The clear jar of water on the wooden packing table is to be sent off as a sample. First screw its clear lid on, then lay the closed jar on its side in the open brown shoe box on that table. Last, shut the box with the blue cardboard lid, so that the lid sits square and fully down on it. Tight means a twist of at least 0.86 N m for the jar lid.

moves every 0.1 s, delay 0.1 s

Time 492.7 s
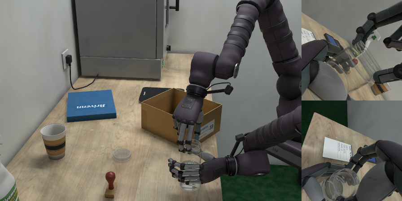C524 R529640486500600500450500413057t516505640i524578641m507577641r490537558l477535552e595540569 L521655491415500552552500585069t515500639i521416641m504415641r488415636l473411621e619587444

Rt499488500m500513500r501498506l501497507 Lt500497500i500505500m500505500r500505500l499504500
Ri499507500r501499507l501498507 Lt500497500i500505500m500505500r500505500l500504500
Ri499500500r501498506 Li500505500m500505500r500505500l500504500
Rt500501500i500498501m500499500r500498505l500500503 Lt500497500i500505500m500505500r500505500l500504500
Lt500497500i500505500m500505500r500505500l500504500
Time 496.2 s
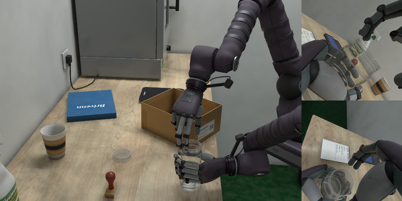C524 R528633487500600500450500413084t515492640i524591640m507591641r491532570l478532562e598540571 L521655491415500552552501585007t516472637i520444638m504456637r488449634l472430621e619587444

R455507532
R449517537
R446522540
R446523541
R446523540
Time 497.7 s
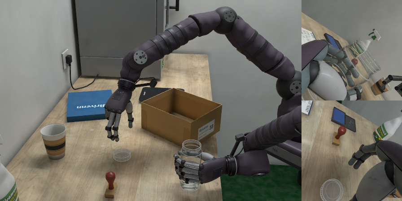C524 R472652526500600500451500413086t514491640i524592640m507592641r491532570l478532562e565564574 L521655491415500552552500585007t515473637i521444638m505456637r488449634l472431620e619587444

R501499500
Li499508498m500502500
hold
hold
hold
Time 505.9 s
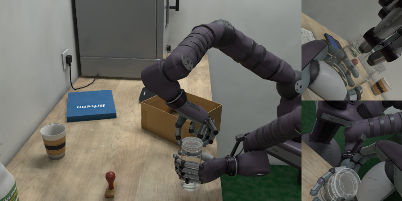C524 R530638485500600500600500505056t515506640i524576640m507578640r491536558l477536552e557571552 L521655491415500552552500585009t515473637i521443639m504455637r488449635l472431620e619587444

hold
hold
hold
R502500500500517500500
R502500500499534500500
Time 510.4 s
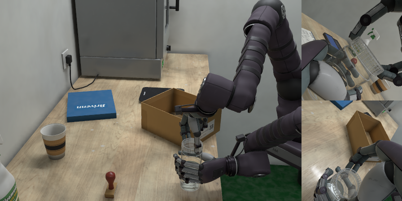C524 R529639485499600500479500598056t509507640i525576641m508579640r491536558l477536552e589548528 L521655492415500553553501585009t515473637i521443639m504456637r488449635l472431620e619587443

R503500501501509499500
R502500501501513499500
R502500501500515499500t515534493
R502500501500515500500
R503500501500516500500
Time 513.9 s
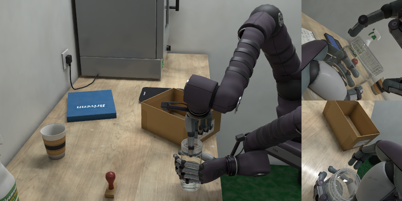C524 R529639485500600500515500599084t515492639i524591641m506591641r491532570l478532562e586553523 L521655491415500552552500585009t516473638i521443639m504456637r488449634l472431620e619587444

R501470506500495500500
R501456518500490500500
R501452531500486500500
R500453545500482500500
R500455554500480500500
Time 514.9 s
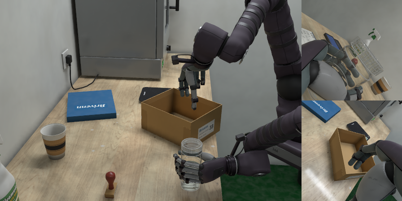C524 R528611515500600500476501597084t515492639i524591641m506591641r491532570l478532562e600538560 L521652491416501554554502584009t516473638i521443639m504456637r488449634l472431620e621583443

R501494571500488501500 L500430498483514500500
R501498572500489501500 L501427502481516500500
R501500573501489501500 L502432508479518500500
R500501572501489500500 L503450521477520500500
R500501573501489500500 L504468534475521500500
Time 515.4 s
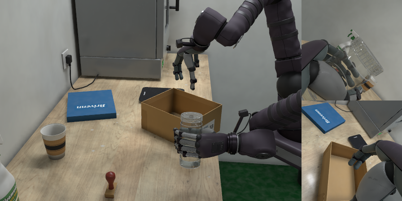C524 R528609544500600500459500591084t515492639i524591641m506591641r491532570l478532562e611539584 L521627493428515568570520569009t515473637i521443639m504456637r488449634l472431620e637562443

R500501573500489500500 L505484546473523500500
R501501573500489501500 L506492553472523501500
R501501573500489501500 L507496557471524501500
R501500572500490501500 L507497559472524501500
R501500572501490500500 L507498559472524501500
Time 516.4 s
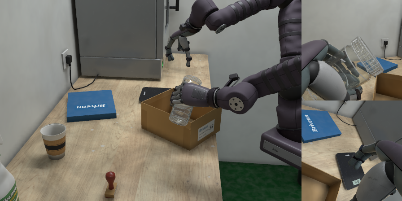C524 R527610603501600500433501575084t515492639i524591641m506591641r491532570l478532562e637551612 L527625538476571567588544485009t515473637i521443639m504456637r488449634l472431620e634557458

R501500573500489501500e517518520 L507502559471524501500
R501500572500490501500e513519520 L507505556471524501500
R501501566501491501500e509517517 L506508553472524501500
R501501557501492501500 L506510551472524501500
R501500538 L506512550472524501500
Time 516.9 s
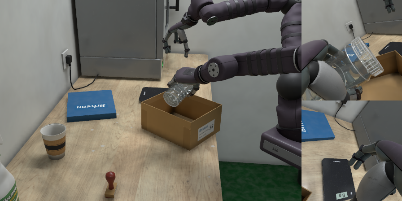C524 R526611632500600499423501564084t515492639i524591641m506591641r491532570l478532562e642558619 L530628560494592538575529441009t515473637i521443639m504456637r488448634l472431620e620571465

L507514550472524501500
L508514546474522501500
L508512540478519500500
L507508526485513500500
hold
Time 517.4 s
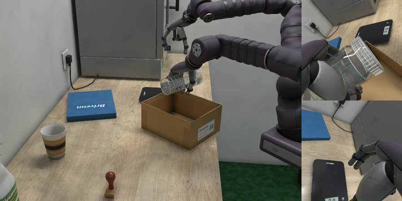C524 R526611639500600500421500562084t515492639i524591641m506591641r491532570l478532562e642559620 L532635577500600504552504415009t515473637i521443639m504456637r488448635l472431620e612583490

L502500503497502501500
L501498500
hold
hold
R501499499500499500500 L502514500e496508497
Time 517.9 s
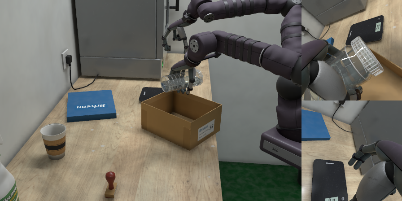C524 R526611639500600500421500562084t515492639i524591641m506591641r491532570l478532562e642559620 L533635579500600500549500413009t515473637i521443639m504456637r488448635l472431620e612583492

L502531500
L502550500
L501559500
L501564499
L501564499
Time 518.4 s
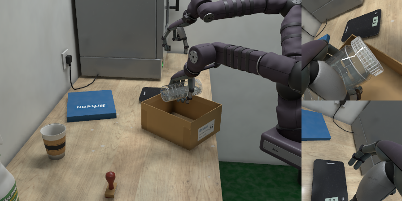C524 R526611639500600500421500561084t515492639i524591641m506591641r491532570l478532562e642560620 L533651579500600500549500413009t515473637i521443639m504456637r488448635l472431620e609589490

L501555499
L502545500
R502499500 L502533500e494517501
L502525499t502483496i499506499m500501500e496513500
L501515499t500494499i500502500r500501500l500501500
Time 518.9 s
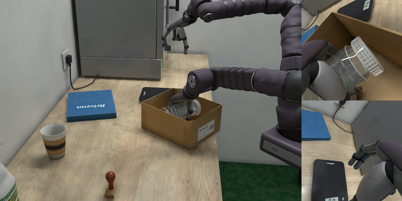C524 R526611639500600500421500561084t515492639i524591641m506591641r491532570l478532562e642560620 L533672579500600500549500413009t515473637i521443639m504456637r488448635l472431620e607596490

L501507499t500501500i500499500m500499500r500499500l500499500
Lt499502500i500498500m500498500r500497500l500497500
hold
hold
Lt500501500i500498500m500496500r500497500l500497500
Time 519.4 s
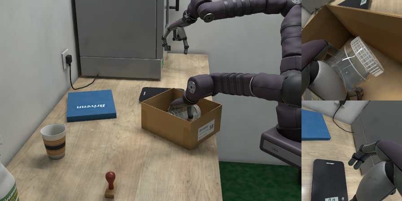C524 R526611639500600500421500561084t515492639i524591641m506591641r491532570l478532562e642560620 L533675579500600500549500413016t515477638i521439640m504454638r488446635l472428620e607597490

Li500497500m500497500l500497500
Lt500501500i501497499l500497500
hold
Lt500504500i500497500m500491501r500494500l500496500
Lt500507501i499497501m500488501r500492500l501495500
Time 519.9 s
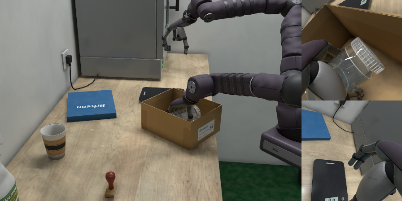C524 R526611639500600500421500561084t515492639i524591641m506591641r491532570l478532562e642560620 L533675579500600500549500413021t515479638i522436639m504450638r488442635l472424620e607597490

Lt500508501m500485501r500490500
Lt500507501i500499501m500487501r500492500l500503501
Lt499508501i500497501m500488501r500491500l500504501
Lt499506501i500497501m500494501l500506500
Lt499508500i500494500m500496501l501500500
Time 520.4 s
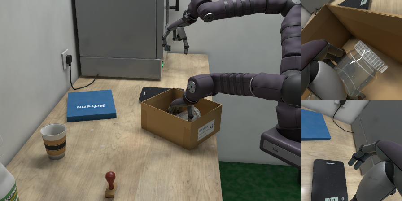C524 R526611639500600500421500561084t515492639i524591641m506591641r491532570l478532562e642560620 L533675579500600500549500413047t515492640i521431641m504428640r488427636l472424621e607597490

Lt500505500i500495500r500500501l500499500
Lt500505499i500493499m500496500r500498500l500495500
Lt500497500i500496500m500497500
Lt500497500i500496500m500495500r500495500l500494500
Ll500496500
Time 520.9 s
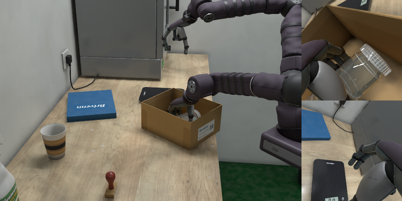C524 R526611639500600500421500561084t515492639i524591641m506591641r491532570l478532562e642560620 L533674579500600500549500413059t514497639i521422641m504424640r487423636l473421620e607597490

Lt501503500i500496500m500494500r500495500l500494500
Lm500496500
hold
Lr500499500
Lt500503500i500496500m500497500r500496500l500497500
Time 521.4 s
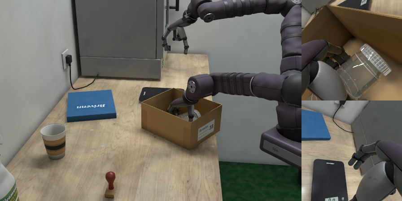C524 R526611639500600500421500561084t515492639i524591641m506591641r491532570l478532562e642560620 L533675579500600500549500413065t515499640i521418641m504418640r487417636l473414621e607597490

hold
hold
hold
Lt500503500i500497500m500496500r500497500l500497500
hold
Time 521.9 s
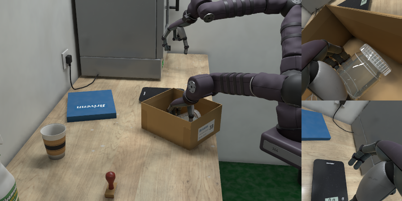C524 R526611639500600500421500561084t515492639i524591641m506591641r491532570l478532562e642560620 L533675579500600500549500413073t515502640i521414641m504414640r487413636l473411621e607597490

hold
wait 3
L501489500
L501478500
L501462500
L501451500
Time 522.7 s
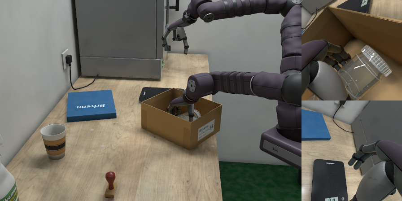C524 R526611639500600500421500561084t515492639i524591641m506591641r491532570l478532562e642560620 L533671579500600500549500413077t515504640i521412641m504411640r487411636l473409621e607595490

L501439499
L502431499
L501427497e509479504
L500430493500498500500e509480502
L495443478501493501500
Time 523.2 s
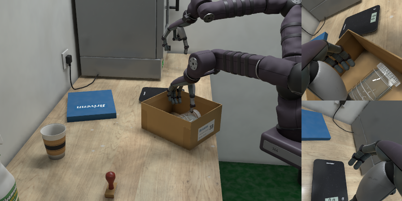C524 R526611639500600500421500561084t515492639i524591641m506591641r491532570l478532562e642560620 L533646579499600500549500413077t515504640i521412641m504411640r487411636l473409621e611585490

L490458462502487502500
L485474445502481503500
L482484435502477503500
L480490429502475504500
L479492426503475504500
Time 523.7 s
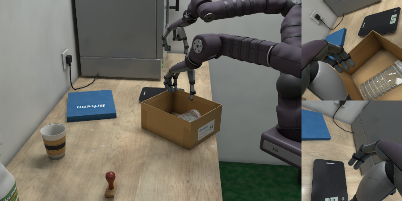C524 R526611639500600500421500561084t515492639i524591641m506591641r491532570l478532562e642560620 L527632561496600502567504426077t515504640i521412641m504411640r487411636l473409621e617573477

L479492426503475504500e521476468
L480492426503475504500e520479473
L480492426503474504500e519481478
L480492427502474504500
L480492427502474504500
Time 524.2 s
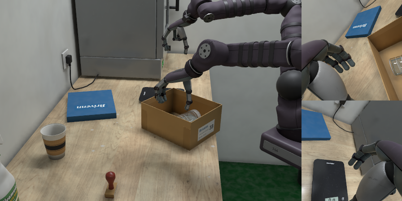C524 R526611639500600500421500561084t515492639i524591641m506591641r491532570l478532562e642560620 L518629532490599504588511454077t515504640i521412641m504411640r487411636l473409621e625564466

L480492428502475504500
L481493433502477504500
L484493443502480504500
L490495462501487503500
L496497480
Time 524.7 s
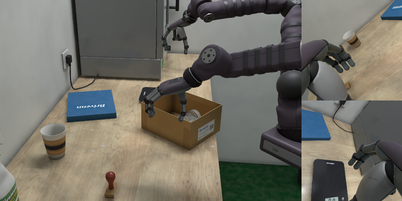C524 R526611639500600500421500561084t515492639i524591641m506591641r491532570l478532562e642560620 L510626505484599502598517485077t515504640i521412641m504411640r487411636l473409621e630560463

hold
hold
hold
Rt501500500i500501500
Rt520512503i501511499m500505501r500499502
Rt551539496i502529495m500523502r500500523l500498508
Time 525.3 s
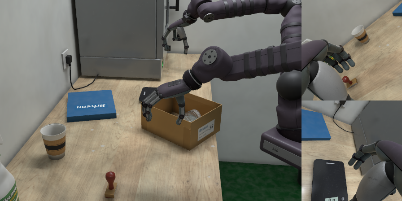C524 R526611639500600500421500561084t515492640i524592641m506591641r491532570l478532562e642560620 L509626502483598502598518489077t515504640i521412641m504411640r487411636l473409621e630559463

Rt565572477i502550483m499549497r497527558l496506535
Rt544592454i502549477m498560485r492591560l485550556
Rt502588447i501531481m498546481r491624518l482595532
Rt476558463i500512490m499529480r494598482l485595497
Rt476527485i501509491m499515487
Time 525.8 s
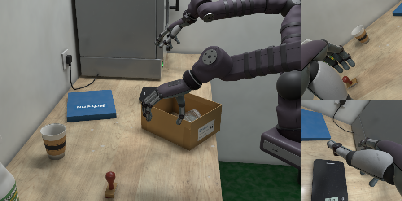C524 R526611639500600500421500561037t580604589i527652618m505660627r483637631l462601618e642560620 L509626502483598502598517489077t515504640i521412641m504411640r487411636l473409621e630559463

Rt489507498r500512488
R499500498t496502500m500502497r500504496l500505495
R490507493499498498500
R479516486498496496500m500501499r500501500
R466526478497494495500m500500499e457494497
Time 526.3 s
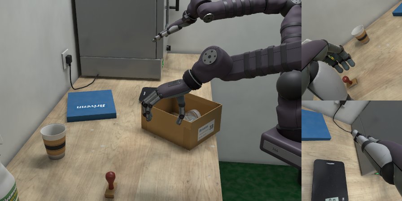C524 R525612638501600499420501560032t561618583i527659610m504670617r482661611l459636596e639559620 L509626502483598502598518489077t515504640i521412641m504411640r487411636l473409621e630559463

R457532473497493494500e447494495
R453536470497492493500m500499500e440496494
R451536469497491493500e437500492 L501499499
R451536469497491494500e437507494
R451536469497491494500e438517499
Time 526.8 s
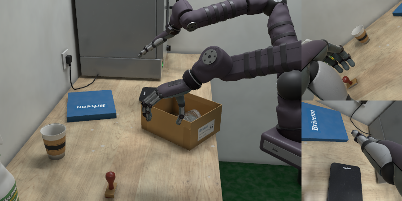C524 R507626627512599495415513551031t561619583i527659610m504670616r482661611l459636596e615558618 L509626502482598502598518489077t515504640i521412641m504411640r487411636l473409621e630559463

R451536469497491494500e438528504
R451537469496491494500
R451538468496491494500
R451539468496491494500
R451540467497491493500 L502499500
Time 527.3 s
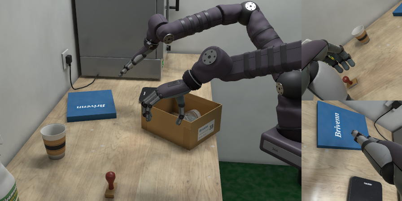C524 R487641615522597492411523539031t561619583i527659610m504670616r482661611l459636596e590572619 L509626502482598502598518489077t515504640i521412641m504411640r487411636l473409621e630559463

R451539468497491493500
R455536470497491494500
R462531474497493495500
R476521482499495497500
hold
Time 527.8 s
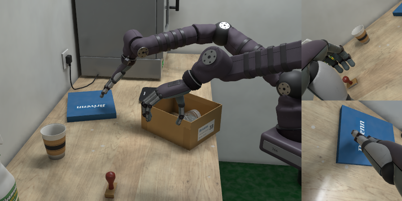C524 R469655603532594490410534527031t561619583i527659610m504670616r482661611l459636596e568591612 L508626502483598502598518489077t515504640i521412641m504411640r487411636l473409621e630559463

hold
hold
hold
hold
R501503500
R501508500
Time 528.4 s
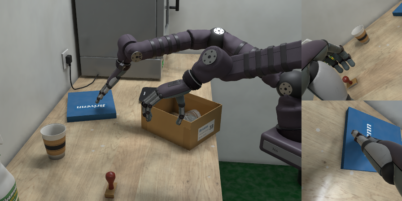C524 R467657601533594491410534526031t561619583i527659610m504670616r482661611l459636596e567592612 L509626502483598502598517489077t515504640i521412641m504411640r487411636l473409621e630559463

R501514500
R500516499
R500516499
R501514498
R507510491
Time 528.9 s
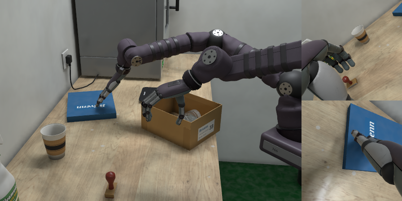C524 R467663601533594491410534526031t561619583i527659610m504670616r482661611l459636596e566595612 L509626502483598502598517489077t515504640i521412641m504411640r487411636l473409621e630559463

R513504482
R519501471m501499502
R523500464
R525500461
R526500459m502497504
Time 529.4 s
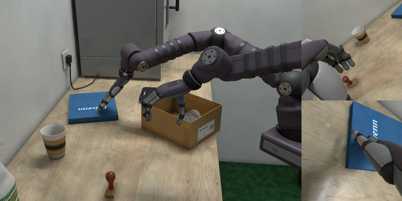C524 R472665592532594491409533526033t561619583i527659610m503673614r482661611l459636596e570589614 L509626502483598502598517489077t515504640i521412641m504411640r487411636l473409621e630559463

R526499459m502496505
R526499459
R527499459
R527500459
R527500459
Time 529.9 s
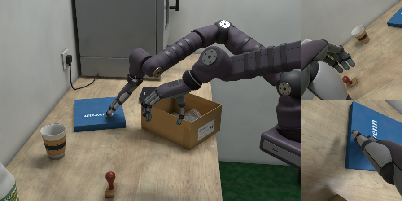C524 R482665576532594492409533527032t561619583i527659610m504672615r482661611l459636596e573582613 L509626502483598502598517489077t515504640i521412641m504411640r487411636l473409621e630559463

R527500460
R527499460m502496504
R527499460
R525499463m502495505
R522500468
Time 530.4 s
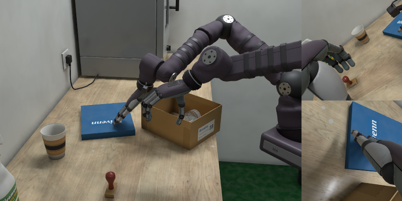C524 R492665560532595491409533527032t561619583i527659610m504671615r482661611l459636596e574577610 L509626502483598502598517489077t515504640i521412641m504411640r487411636l473409621e630559463

R515500479m501496505
R508499489
R504491496m501496505e499502501
R502483498
R501476499m501496504
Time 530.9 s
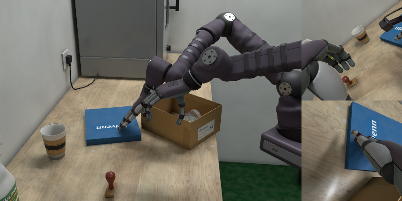C524 R497664553532594491409533526031t561619583i527659610m505669618r482661611l459636596e575576609 L509626502483598502598517489077t515504640i521412641m504411640r487411636l473409621e630559463

R501474500m500501499
R501479500m499503496
hold
hold
Rm500501499
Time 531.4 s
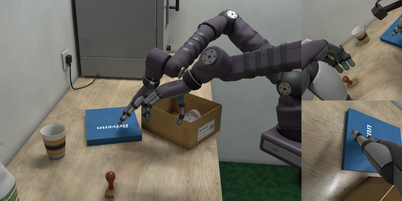C524 R497657553533594491410534526031t561619583i527659610m504670617r482661611l459636596e576573608 L509626502483598502598517489077t515504640i521412641m504411640r487411636l473409621e630559463

hold
hold
Lt505498501i500496500
Lt535478501i501482499m500490502r500495501l500499500
Lt561446487i502460492m500458500r499477501l498490498
Lt560418465i505442476m500439491r496449491l494478493
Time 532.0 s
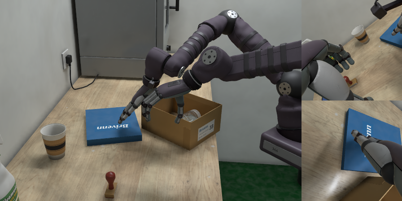C524 R497656553533594491410534526031t561619583i527659610m504671616r482661611l459636596e576573608 L509626502483598502598517489074t551483640i522392640m504396643r487403637l472406620e630559463

Lt522407448i504452473m500436476r495441479l489463482
Lt489429454m500465481r496456476l489471483
Lt477461476i501490490m500485488r498480485l493484488
Lt487490496i501498499m501499499
Lt494503507i502509509m501532519r501511510l500502501
